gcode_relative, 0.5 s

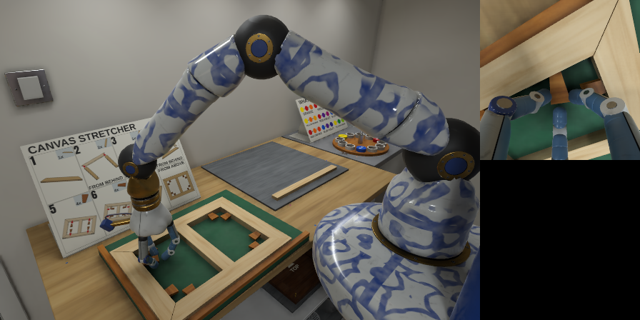R 483 336 832, -1 -3 -100, 56 -83 2, 20, tips 0 -20 147, 17 11 148, -12 6 145. Base. Camera -52 533 1325, 69 -59 -42, -66 -75 -2

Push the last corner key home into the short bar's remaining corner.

G91 G1 X2.3 Y6.9 Z-0.3 A1.8 B-0.3 C-3.0 S4.2
